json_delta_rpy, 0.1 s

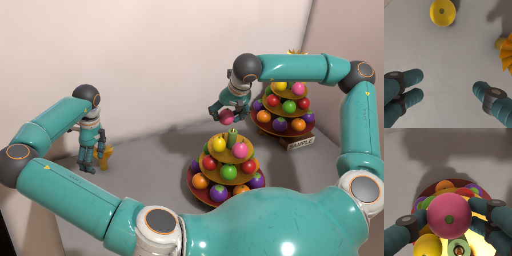R 488 -67 278, 39 -1 -92, -4 -100 0, 39, tips 0 -28 145, 12 28 146, -12 28 147. L 533 328 132, 0 0 -100, 84 -54 0, 52, tips 0 35 145, 12 -34 146, -12 -34 146. Base. Camera -392 331 967, 75 -25 -61, -27 -96 6

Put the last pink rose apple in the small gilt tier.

{"right": {"grip": 0.19}, "left": {"position": {"x": 7.8, "y": 18.3, "z": -10.3}}}
